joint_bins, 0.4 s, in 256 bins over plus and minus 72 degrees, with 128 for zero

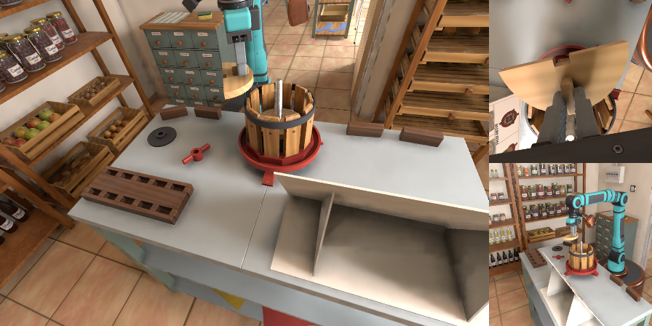R joints 9 1 87 0 91 -98, 664 -100 264, 0 0 -100, -100 1 0, 11. Camera 1179 -123 508, -68 0 -74, 11 99 -10

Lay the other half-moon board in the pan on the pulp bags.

119 123 130 128 131 81 0
